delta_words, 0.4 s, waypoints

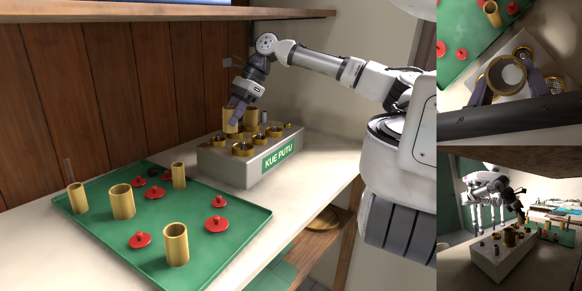R 25 246 762, -51 84 -19, -34 1 94, 43. Base. Camera 420, -1 40 92, 100 3 0

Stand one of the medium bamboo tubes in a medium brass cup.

R right 42 away 79 cw 8 close 10
